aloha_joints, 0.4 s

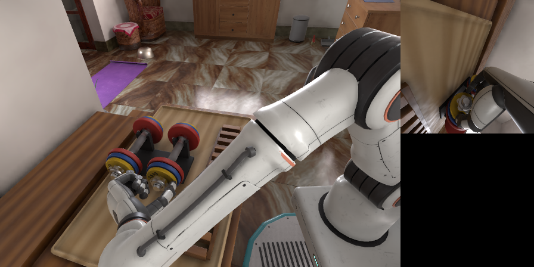R joints -21 30 100 -95 92 10, 601 -53 83, -37 -87 -34, 92 -29 -27, 46, tips 21 20 177, 21 113 178, 9 61 105, -14 57 93, -30 56 84. Torso joints 362. Base. Camera 463 333 596, 2 -76 -65, -100 1 -4
[-0.366, 0.517, 1.741, -1.652, 1.607, 0.169, 0.34, 0.021, 0.020, 0.177, 0.021, 0.113, 0.178, 0.009, 0.061, 0.105, -0.014, 0.057, 0.093, -0.030, 0.056, 0.084, 0.362, 0.000, 0.000, 0.000]

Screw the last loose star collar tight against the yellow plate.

[-0.361, 0.524, 1.716, -1.621, 1.609, 0.108, 0.34, 0.021, 0.019, 0.177, 0.022, 0.113, 0.178, 0.009, 0.061, 0.105, -0.014, 0.057, 0.093, -0.030, 0.056, 0.085, 0.362, 0.000, 0.000, 0.000]
